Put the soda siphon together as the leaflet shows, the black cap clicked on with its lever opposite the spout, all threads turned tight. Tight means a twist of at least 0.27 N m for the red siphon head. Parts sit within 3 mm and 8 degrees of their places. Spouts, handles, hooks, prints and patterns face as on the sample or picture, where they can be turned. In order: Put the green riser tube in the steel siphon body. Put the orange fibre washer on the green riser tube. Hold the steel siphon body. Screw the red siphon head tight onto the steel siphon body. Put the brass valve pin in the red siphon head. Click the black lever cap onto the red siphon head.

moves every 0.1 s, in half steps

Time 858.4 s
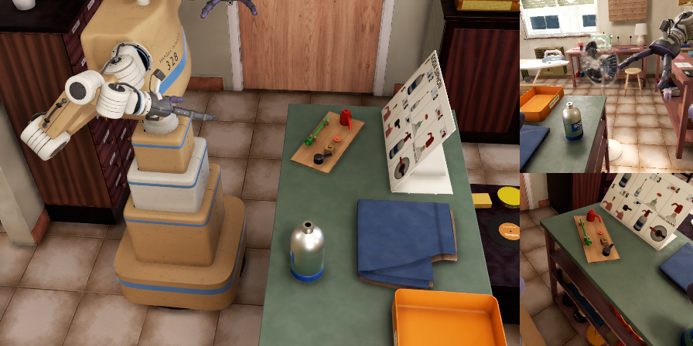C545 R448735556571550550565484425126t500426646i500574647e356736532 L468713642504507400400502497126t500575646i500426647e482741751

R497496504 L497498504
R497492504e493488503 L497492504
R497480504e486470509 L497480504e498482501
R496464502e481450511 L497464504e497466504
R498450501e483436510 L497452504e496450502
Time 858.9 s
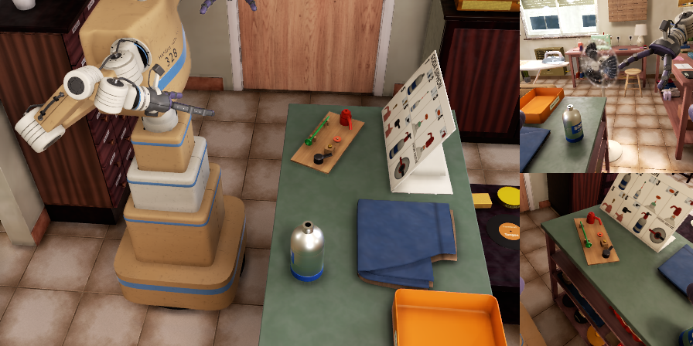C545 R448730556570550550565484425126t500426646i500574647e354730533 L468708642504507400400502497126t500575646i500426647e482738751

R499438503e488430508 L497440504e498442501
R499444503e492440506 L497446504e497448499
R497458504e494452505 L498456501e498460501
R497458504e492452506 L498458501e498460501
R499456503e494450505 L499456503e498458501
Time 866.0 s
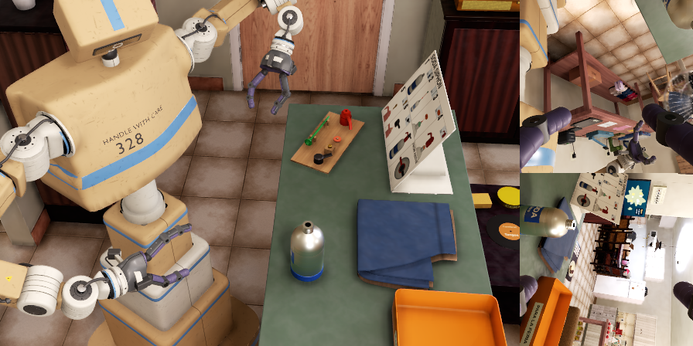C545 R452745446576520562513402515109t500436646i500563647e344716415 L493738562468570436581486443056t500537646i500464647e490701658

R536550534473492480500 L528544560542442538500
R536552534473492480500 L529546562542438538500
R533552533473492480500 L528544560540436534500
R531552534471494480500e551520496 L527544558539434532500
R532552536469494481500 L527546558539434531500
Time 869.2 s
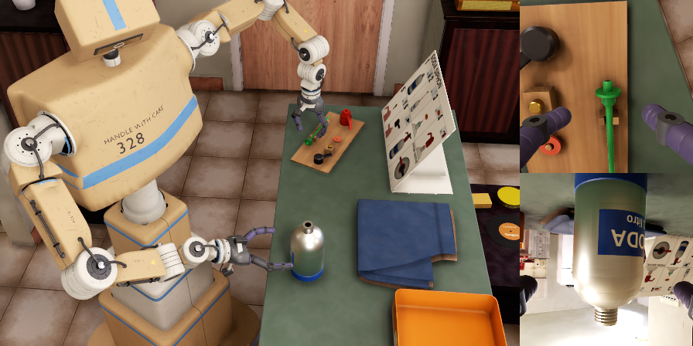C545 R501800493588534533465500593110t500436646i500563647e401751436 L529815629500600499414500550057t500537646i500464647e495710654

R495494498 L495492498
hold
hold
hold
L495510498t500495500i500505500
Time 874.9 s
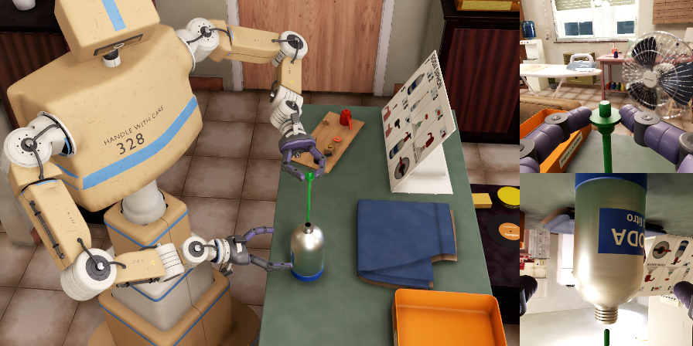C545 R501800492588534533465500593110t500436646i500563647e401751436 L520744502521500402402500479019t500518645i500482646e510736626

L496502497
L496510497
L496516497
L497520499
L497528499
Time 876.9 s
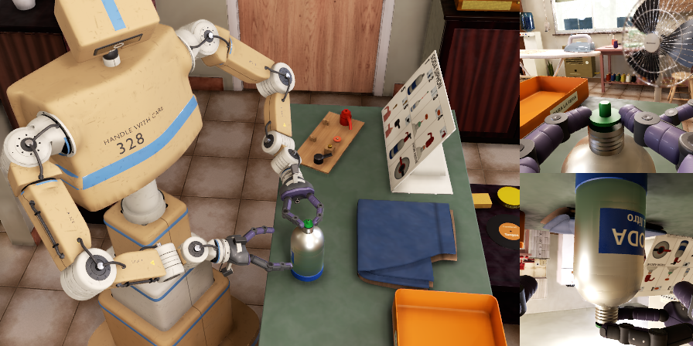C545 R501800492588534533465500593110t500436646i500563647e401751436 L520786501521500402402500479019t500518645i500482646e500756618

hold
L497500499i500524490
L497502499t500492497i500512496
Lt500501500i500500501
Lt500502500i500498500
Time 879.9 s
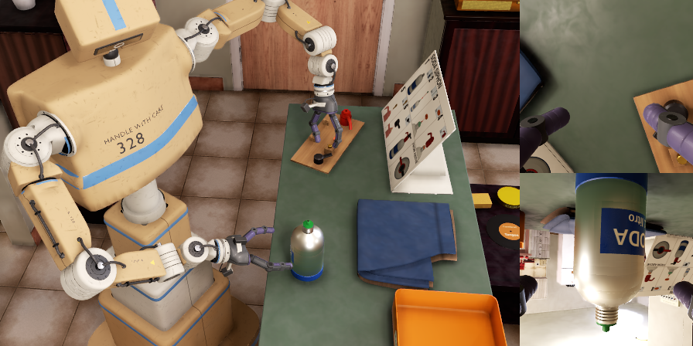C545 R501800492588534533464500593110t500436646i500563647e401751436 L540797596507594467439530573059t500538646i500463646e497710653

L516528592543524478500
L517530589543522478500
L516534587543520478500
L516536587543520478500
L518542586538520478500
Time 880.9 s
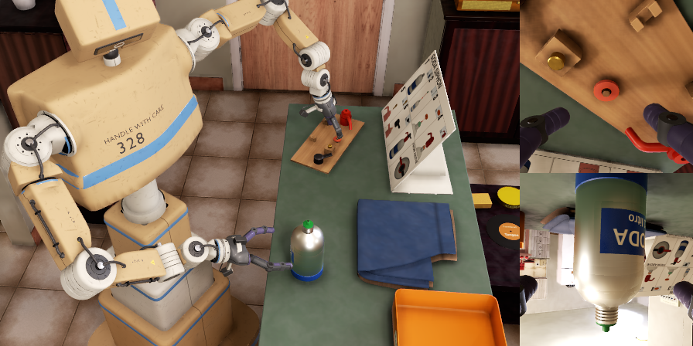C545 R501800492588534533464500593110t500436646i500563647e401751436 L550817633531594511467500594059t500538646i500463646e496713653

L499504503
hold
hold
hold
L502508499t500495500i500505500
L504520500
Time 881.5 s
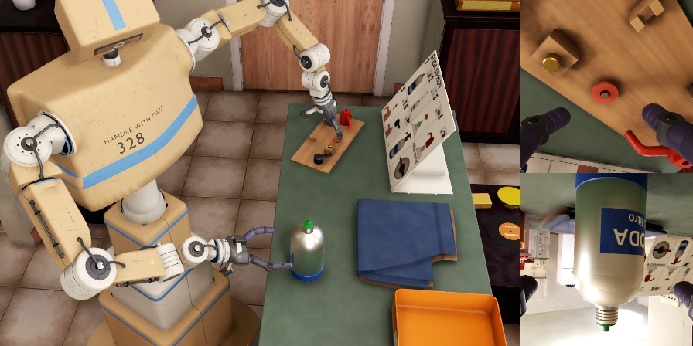C545 R501800492588534533465500593110t500436646i500563647e401751436 L550819633531594511467500594055t500536646i500464646e497714652

L504532500t500495500
L505534502t500495500i500505500
L504530503t500495500i500505500
L504518503t500495500
L500510500t500495500i500505500
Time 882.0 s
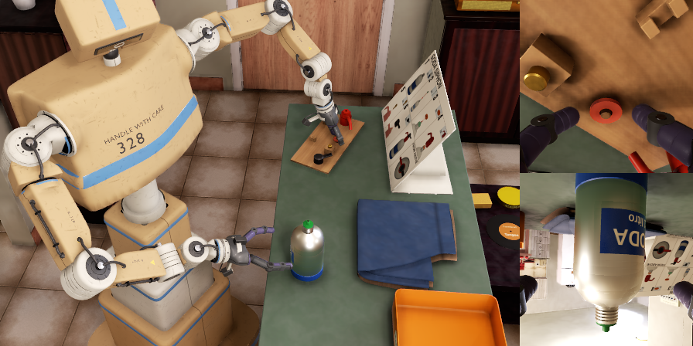C545 R501800492588534533464500593110t500436646i500563647e401751436 L552827634531594511467500594041t500528646i500471646e499719649

L500504500t500495500i500504500
L497500499t500495500i500504500
Lt500495500i500504500
Lt500495500i500504500
Lt500495500i500504500
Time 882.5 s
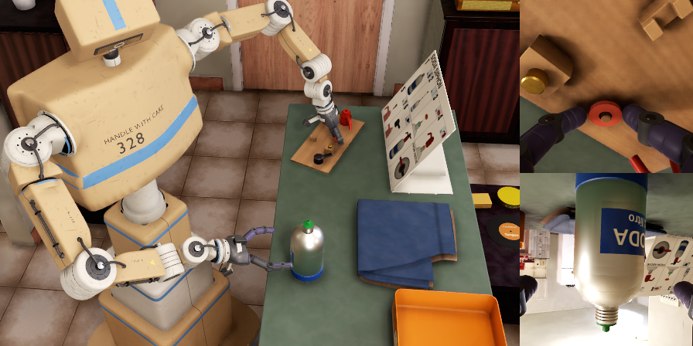C545 R501800492588534533465500593110t500436646i500563647e401751436 L552827634531594511467500594028t500521646i500476646e499720649

Lt500495500i500504500
L497494499t500498500i500504500
L497484499i500502499
L496470497t500494498i500508498
L495448489500504500500t500490496i500514495
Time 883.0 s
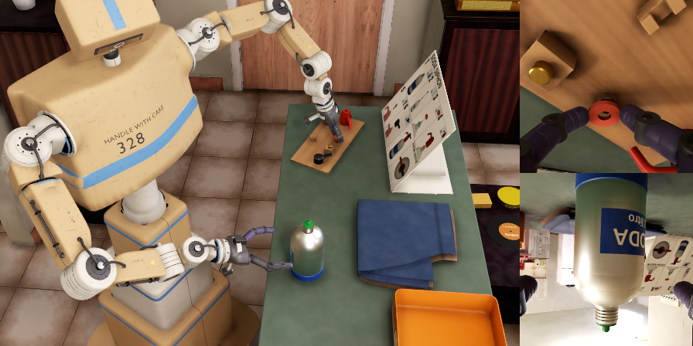C545 R501800492588534533464500593110t500436646i500563647e401751436 L552824634531594511467500594022t500518646i500479646e499718650

L493432475500508500500t500489496i500515495
L488422450500514500500t500489496i500516495
L481424431500518500500
L477430418500522500500t500494498i500509497
L477438409501526502500t500495499i500506499
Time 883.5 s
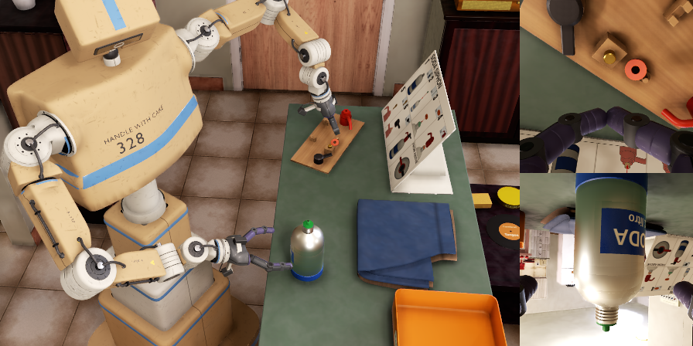C545 R501800492588534533465500593110t500436646i500563647e401751436 L548806618533594506482500598000t500507642i500494642e497712652

L480452419501522502500t500503504i500496505
L488474455500512500500t500502503
L493492485t500500502i500499503
Lt500497501i500503501
Lt500496500i500505500
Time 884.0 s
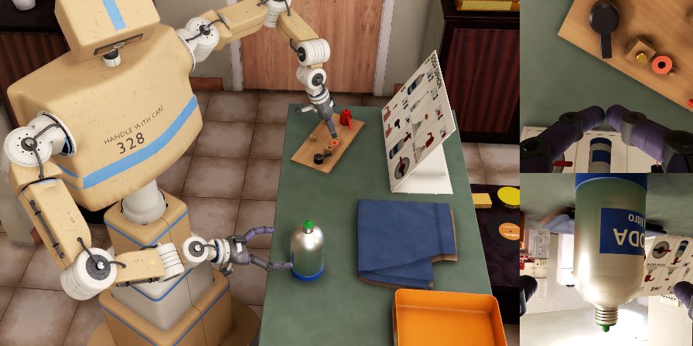C545 R501800492588534533464500593110t500436646i500563647e401751436 L547802610533594504489500599000t500508646i500491647e499713650

L497496499t500500499i500501500
Lt500505501i500496501
Lt500521506i500479505
Lt500540507i500460505
Lt500554500i500454502
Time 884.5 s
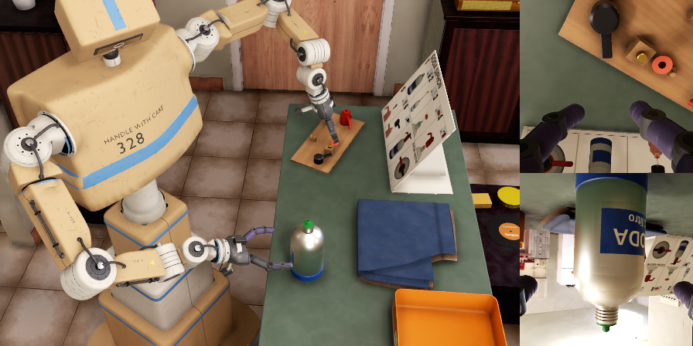C545 R501800492588534533465500593110t500436646i500563647e401751436 L547802610533594504489500599054t500537653i500466653e499713650

Lt500542496i500454496
Lt500526494i500468493
Lt500513496i500481495
Lt500505498
Lt500503499
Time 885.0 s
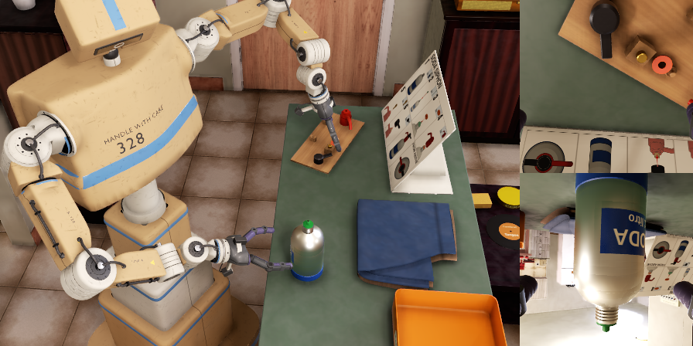C545 R501800492588534533465500593110t500436646i500563647e401751436 L547802610533594504489500599126t500573647i500426647e499713650

Lt500502499
Lt500492500i500510500
L496498502t500487500i500512500
L498498505t500488500i500510500
L498500510500496500500t500492499i500510499
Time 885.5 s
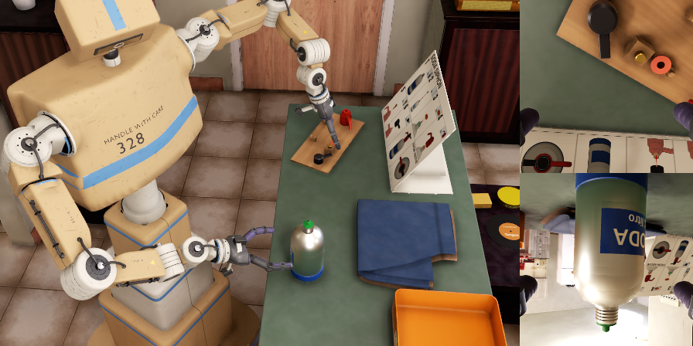C545 R501800492588534533464500593110t500436646i500563647e401751436 L547802611533594504489500599107t500561646i500438647e499713650

L500502513500492500500t500494499i500510499
L500504515500488500500t500495500i500510500
L500506520500484500500t500494500i500511500
L502508523498480501500t500493500i500512497
L503510525499476503500t500493500i500511494
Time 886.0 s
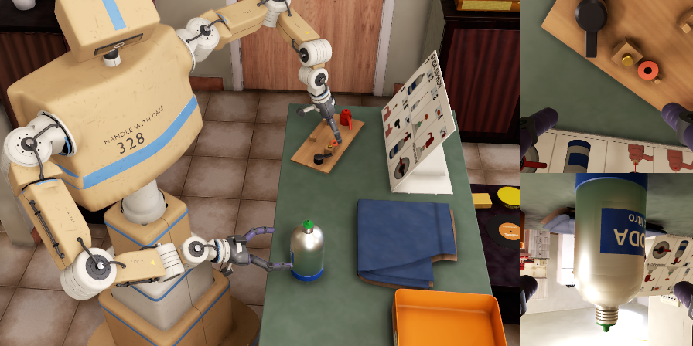C545 R501800492588534533465500593110t500436646i500563647e401751436 L548804616531595508476500597079t500551646i500456645e499713651

L503512530499474503500t500492500i500513487
L503514530499472503500t500492498i500512487
L503518530498470501500t500492495i500511490
L502520528498468501500t500492491i500503495
L503520530499468503500t500490488i500502498
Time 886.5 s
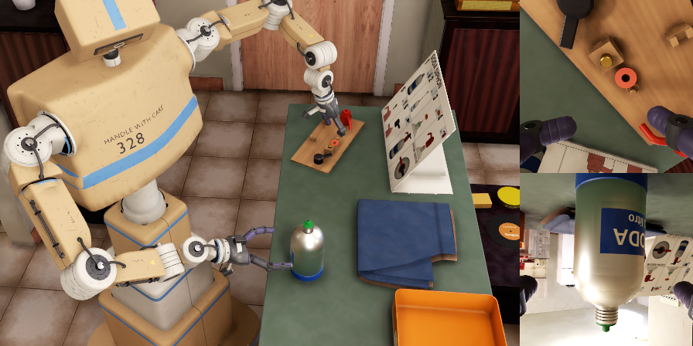C545 R501800492588534533465500593110t500436646i500563647e401751436 L549809623526596514451501587051t500538639i500471631e500715649

L504522527499470503500t500489489i500502500
L502526523499470503500t500491493
L501526522498470501500t500498501i500503499
L500524515498472501500t500507505i500501500
L501522511498476501500t500502499
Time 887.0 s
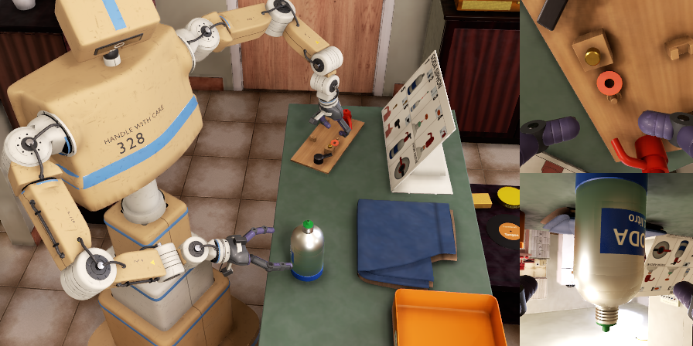C545 R501800492588534533465500593110t500436646i500563647e401751436 L550817629520596518430501572044t500533634i500473630e502719647

L499522507499480503500t500498496
L499518507501484502500t500495496
L497516504500488500500
L498512501t500497500
L497508499t500498500
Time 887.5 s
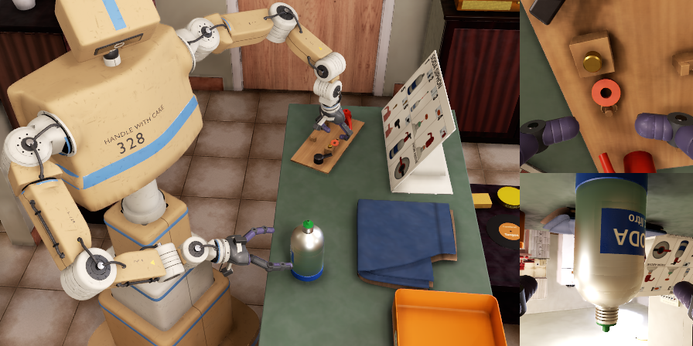C545 R501800492588534533465500593110t500436646i500563647e401751436 L550822630517597520423500564039t500529630i500473631e503723644

L497502499500500500500
hold
L498496501
hold
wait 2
L497510499
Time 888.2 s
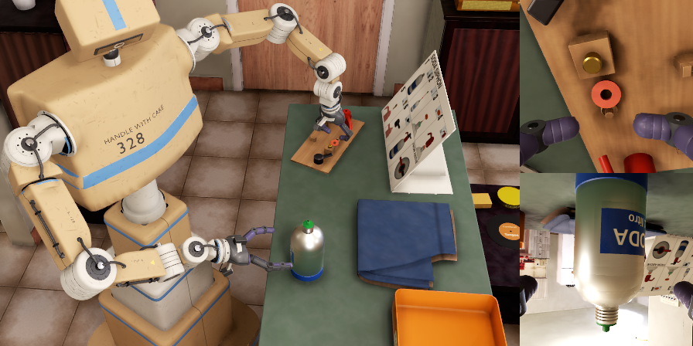C545 R501800492588534533465500593110t500436646i500563647e401751436 L551822630517597520423500564038t500527630i500473631e504723643

L497522499
L496528500
L496528500
L496524500
L497518499
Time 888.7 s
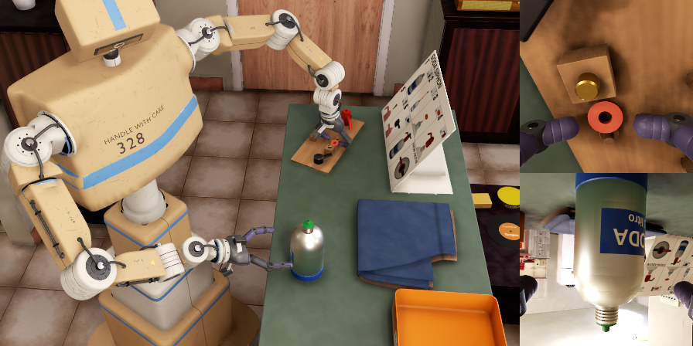C545 R501800492588534533464500593110t500436646i500563647e401751436 L550830630516597520423500564038t500527630i500473631e504727641

L497510499
L497502499
hold
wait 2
Lt500496500i500505500
hold
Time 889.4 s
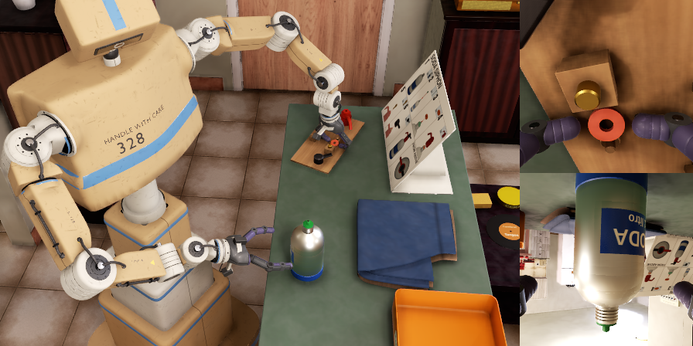C545 R501800492588534533465500593110t500436646i500563647e401751436 L550831630517597520423500564034t500525630i500475631e504728641

Lt500496500i500505500
Lt500497500i500505500
Li500505500
Lt500498500i500505500
Lt500497500i500505500
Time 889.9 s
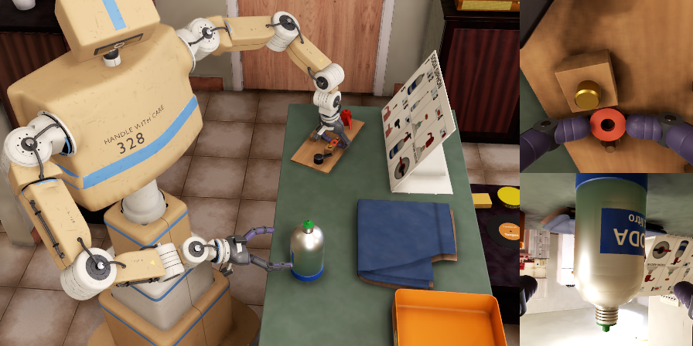C545 R501800492588534533465500593110t500436646i500563647e401751436 L550831630517597520423500564024t500522630i500481631e504728641

Lt500499500i500501500
Lt500500499i500503499
Lt500498498i500506497
hold
Lt500495498i500507497
Lt500496499i500505498
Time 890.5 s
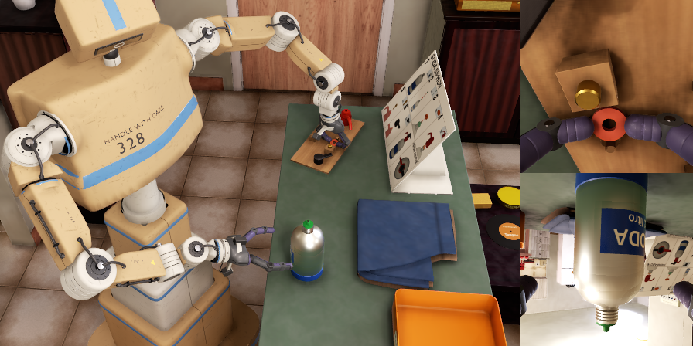C545 R501800492588534533465500593110t500436646i500563647e401751436 L550831630517597520423500564021t500521629i500484630e504728641

hold
Li500506497
hold
L498492501
L498486501
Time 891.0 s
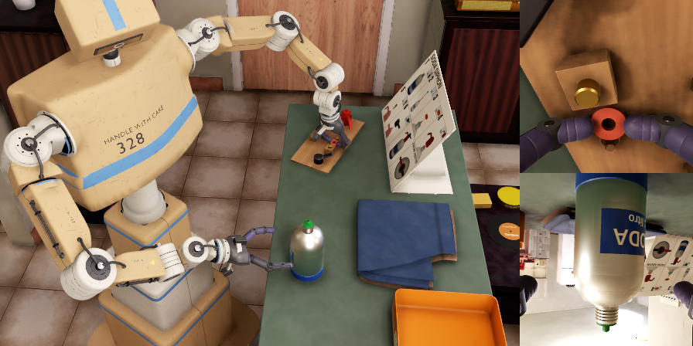C545 R501800492588534533465500593110t500436646i500563647e401751436 L550831630517597520423500564020t500520630i500484630e504728641

L497480499
L497478499
L497476499
L497476499
L497476499
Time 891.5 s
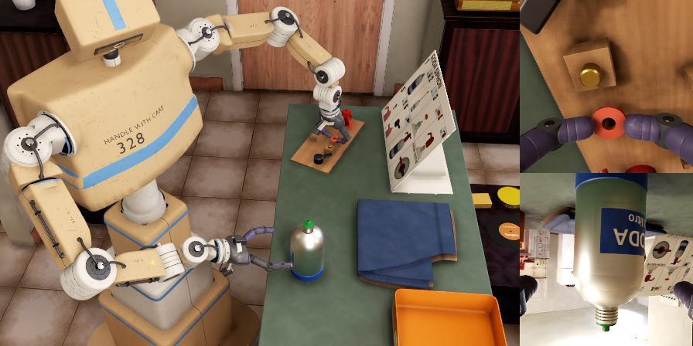C545 R501800492588534533464500593110t500436646i500563647e401751436 L550826630517597520423500564020t500520630i500484630e504725642

L497478499
L498480501
L498486501
hold
hold
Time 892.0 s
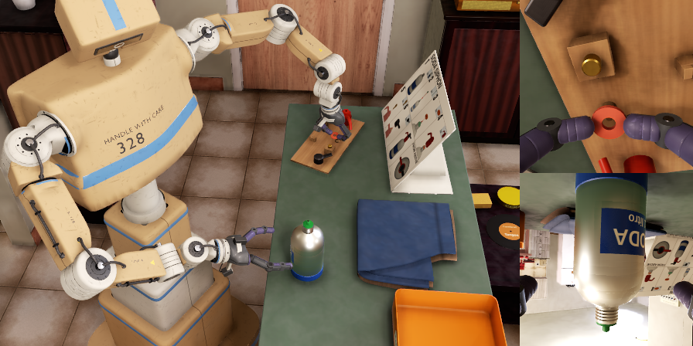C545 R501800492588534533465500593110t500436646i500563647e401751436 L551823630517597520423500564020t500520630i500484630e504724643

L496482497
L494466492
L491446476
L488432455498500501500
L484426432495500503500
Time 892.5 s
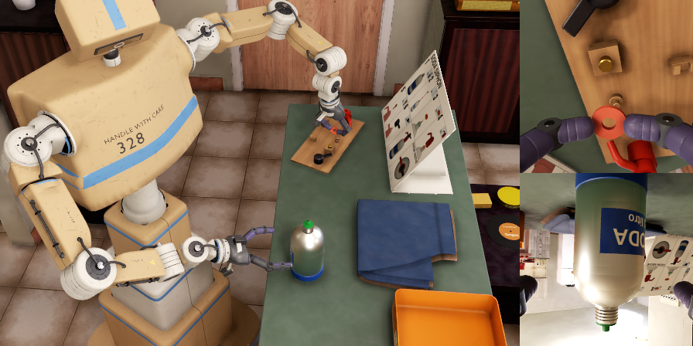C545 R501800492588534533465500593110t500436646i500563647e401751436 L549812624517597519423501564020t500520630i500484630e503720644

L480432419495500503500
L478442411495500504500e530494464
L478452411495500504500e537476456
L478456406494500505500e542460447
L477456403493500503500e541458441
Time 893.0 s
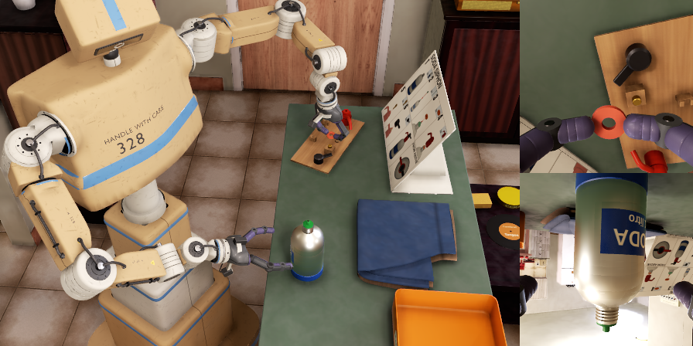C545 R501800492588534533465500593110t500436646i500563647e401751436 L544799601514598513423502564020t500520630i500484630e510715636

L476456396495502503500e541456432
L474460397495502503500e539458427
Re504498503 L474462393494500505500e533454420
L474464393494500505500e528450418
L475468395493500503500e520448411
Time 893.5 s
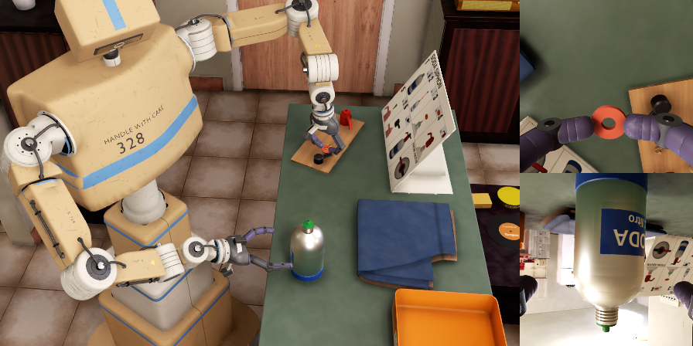C545 R501800492588534533464500593110t500436646i500563647e401750436 L538790574511599509424503565020t500520630i500484630e519704618

L474468393493502503500e513444406
L474470393493502503500e507452406
L474472393493500503500e502468411
L475474395493500503500
L474476393493502503500
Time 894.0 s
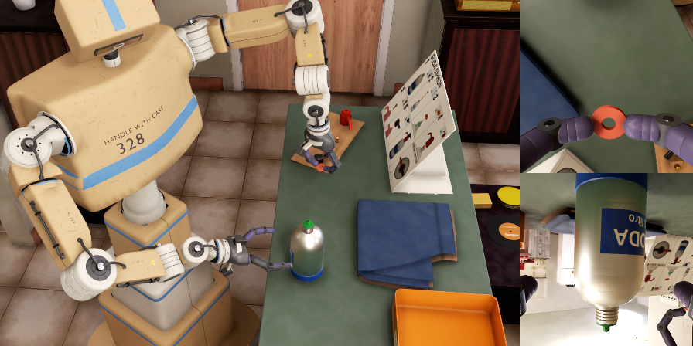C545 R501800492588534533465500593110t500436646i500563647e401750436 L532784547509600503424505565020t500520630i500484630e520693595

L473478391493502503500
L473480389493500503500
L473482389493500503500
L474486393492502502500e472496412
L474488393494502501500
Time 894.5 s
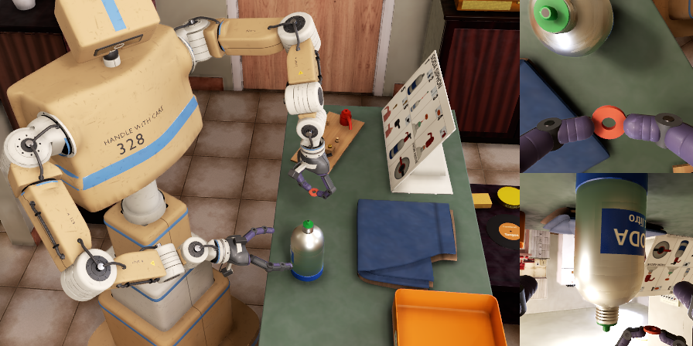C545 R501800492588534533465500593110t500436646i500563647e401751436 L525780519506600497424506565020t500520630i500484630e516692573

L475492395494500501500
L477498409
L482506433
L488510459
L494508483
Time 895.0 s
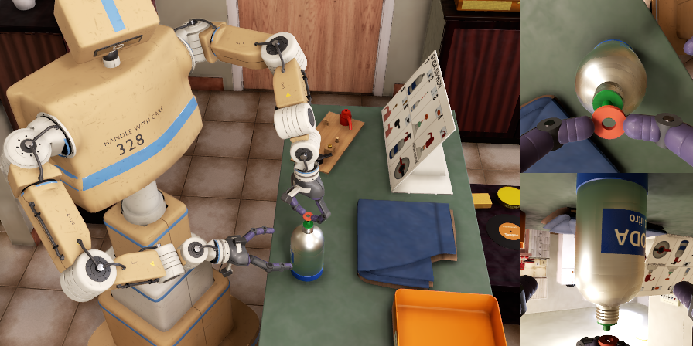C545 R501800492588534533465500593110t500436646i500563647e401751436 L521781500505600496424507565020t500520630i500484630e506695554

L497504495
hold
hold
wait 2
L498498505
L499498507
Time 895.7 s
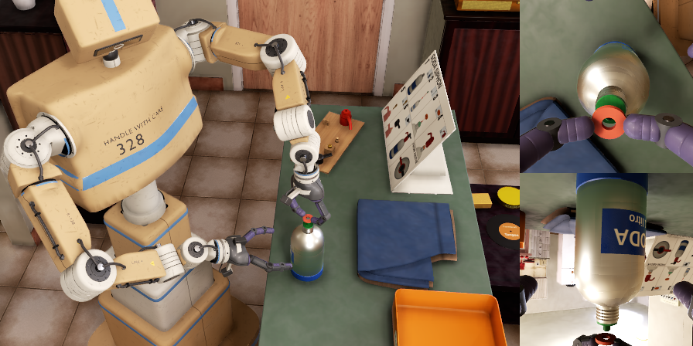C545 R501800492588534533465500593110t500436646i500563647e401751436 L521782500505600495424507565020t500520630i500484630e505696553

L499498507
hold
hold
hold
L496502502498500501500
L496508502
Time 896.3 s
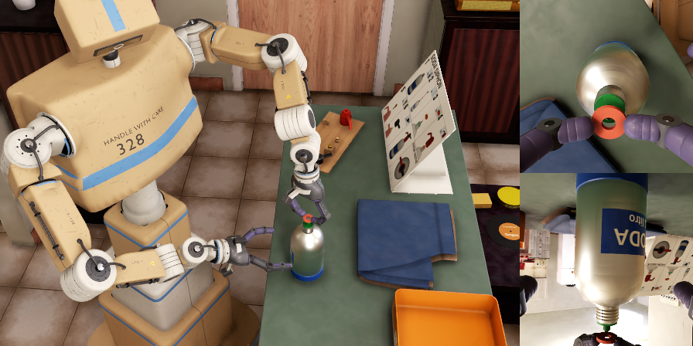C545 R501800492588534533464500593110t500436646i500563647e401751436 L521782500505600495424507565020t500520630i500484630e506696554

L496510502
L499508503
L497508504
L497508504
L497506504
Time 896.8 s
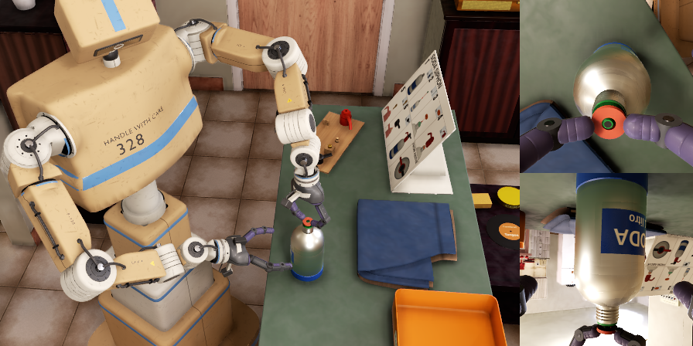C545 R501800492588534533464500593110t500436646i500563647e401751436 L521785500505600495424507565020t500520630i500484630e506698554

L499504503
hold
L496498502
hold
hold
L499498503t500498499i500505498
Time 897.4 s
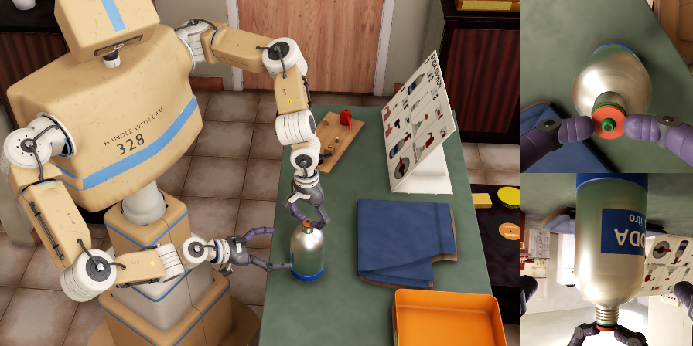C545 R501800492588534533464500593110t500436646i500563647e401751436 L521786500505600495424507565020t500520630i500484630e506699554

L499500503t500499500i500502500
Lt500501500i500499500
Lt500503500i500497500
L497494504t500506500i500494499
L497488504t500510500i500487500
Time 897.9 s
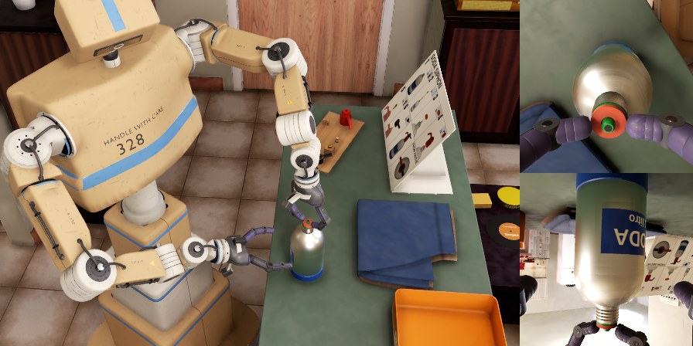C545 R501800492588534533464500593110t500436646i500563647e401751436 L521786500505600495424507565026t500523630i500481630e506699554

L497476504
L497466504
L497454504
L497446504
L497460504
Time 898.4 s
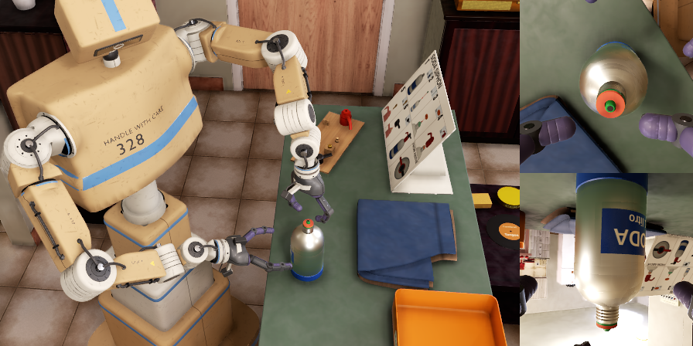C545 R501800492588534534464500593110t500436646i500563647e401751436 L521777500505600495424507565045t500531630i500470631e506693555

L497480504
L499494503
hold
hold
hold
Lt500501502i500498502
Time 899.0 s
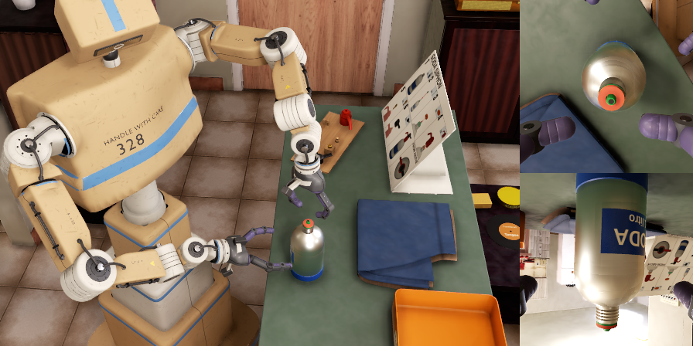C545 R501800492588534533464500593110t500436646i500563647e401751436 L521775500505600495424507565045t500531630i500470631e505692555

Lt500509510i500489510
Lt500524516i500473516
Lt500533514i500467514
Lt500529507i500472507
Lt500519501i500481501
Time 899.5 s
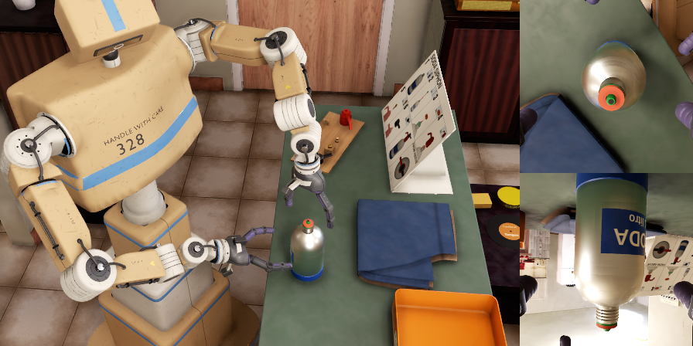C545 R501800492588534533464500593110t500436646i500563647e401751436 L521775500505600495424507565119t500568647i500433648e505692555

Lt500510499
Li500496499
hold
R499498503 L498498510t500488500i500512500
R502500504 L502500523
R504502505 L508502549502498499500t500489499i500511499e524496537
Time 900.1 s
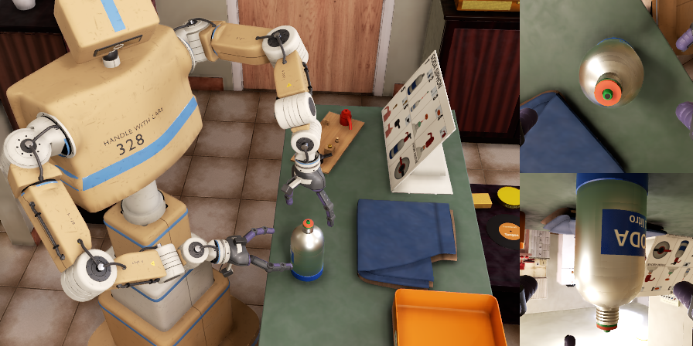C545 R501800492588534533465500594110t500436646i500563647e401751436 L522775502505600495424507565109t500563647i500437647e507692557

R508502507 L516506576502496499500t500493499i500510499e534492559
R511504508 L521508598504494498500t500494500i500511500e538490577
R512506507 L525512610506492499500t500495500i500512500e532488578
R512506507 L525512614510492498500t500495500i500512500e526490574
R512506507 L524512612510490498500t500493500i500505500e522500571
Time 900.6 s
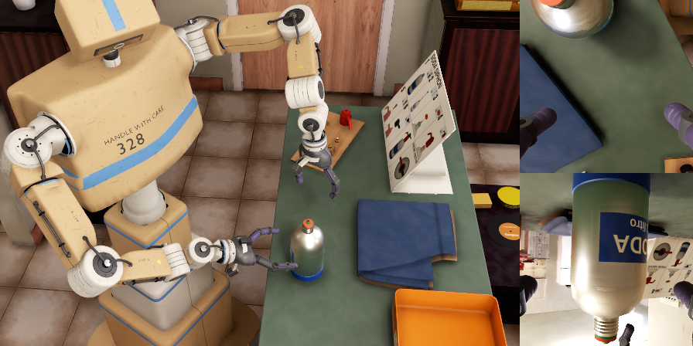C545 R504802494588534534464500593110t500436646i500563647e404752439 L528778525507600499421506561087t500555646i500452647e516689576

R511508506 L524514612510490498500t500492500i500505500e519504575
R512508507 L525516616510490498500t500492500e515506575
R512506507 L524514612510490498500t500502500i500505500
R512508507 L524514612510490498500t500499500i500510499
R512508507 L523514611510490498500t500498500i500499500
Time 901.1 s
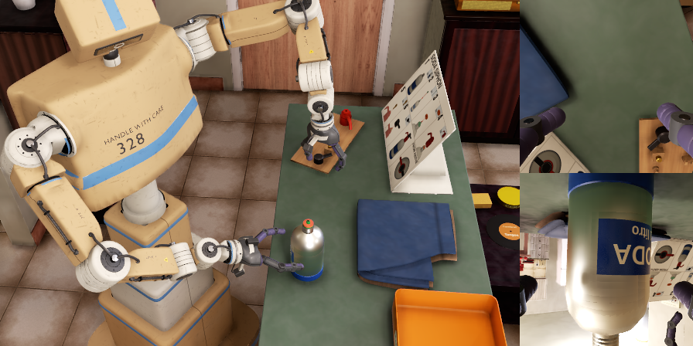C545 R509805496588534534464500593110t500436646i500563647e407753443 L536783558509599508415503553071t500548646i500461646e520691597

R511506506 L523514611510490498500t500495500i500497500
R511506506 L525514610510490498500
R511506504 L526516612509490496500e491510566
R511506506 L525518614509490496500
R511506506 L523516611509490496500
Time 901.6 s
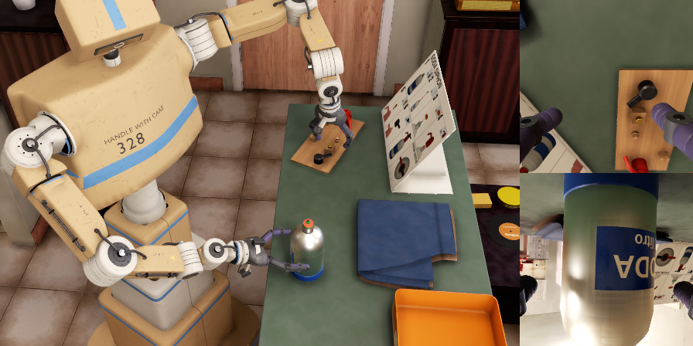C545 R512807497588534534464500593110t500436646i500563647e409754447 L543788587510598516411502546071t500544646i500457646e518694616

R512508507 L524516608510490498500
R511508506 L523518611510490498500
R511506506 L524522612510490498500
R511506506 L524522612511490495500
R511506506500498500500 L524522608511490495500
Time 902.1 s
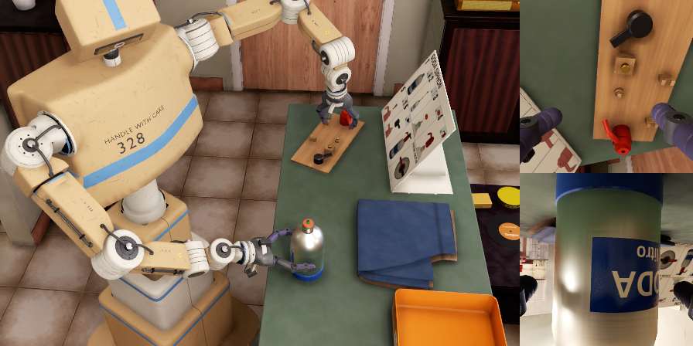C545 R516810499588534534464500593110t500436646i500563647e412756453 L550794615510596525407500538071t500544646i500457646e513700631

R511506506 L524524608509492496500
R511506506 L524526608509492496500e486534531
R509506505 L523528606509490496500e490536522
R506504504e508502516 L523532606509490496500e493534512
R505502502e510500517 L525536601509492496500e497534504
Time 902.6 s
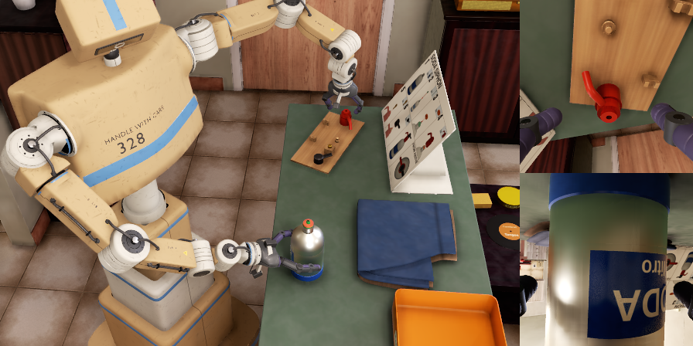C545 R520812500587534534464500593110t500436646i500563647e414757457 L558803644510594533404500530071t500544646i500456646e509708639

R503500501e508498516 L520538586e503534496
L514536562503498496500
L509530538
L504518518
L501508506
